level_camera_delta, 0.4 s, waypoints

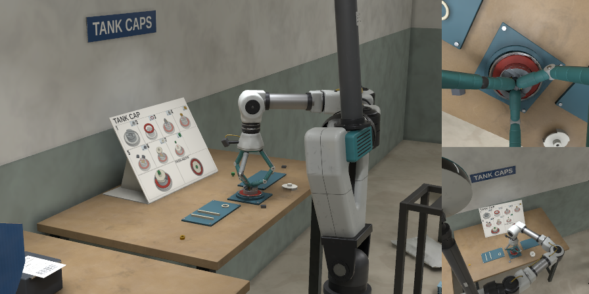R 95 712 2145, 0 100 0, 42 0 91, 5, tips 0 -7 167, 8 4 167, -9 5 167. Base. Camera 731, 0 25 97, 100 0 0

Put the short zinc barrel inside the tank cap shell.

R500500500500500500502t500498500i501501500m499501500 B500500500
